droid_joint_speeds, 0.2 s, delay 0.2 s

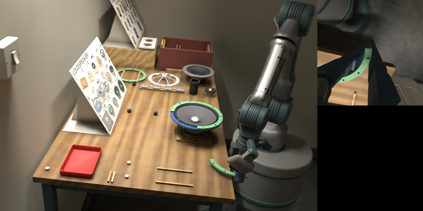R joints -85 10 127 0 43 65, 66 390 16, -1 -1 -100, -33 94 0, 16. Torso joints 15. Base. Camera -15 1319 762, 35 -80 -49, -90 -44 8

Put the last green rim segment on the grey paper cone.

[0.20, 0.06, -0.15, 0.00, 0.09, -0.20, 0.87, 0.000, 0.000, 0.000, 0.00]
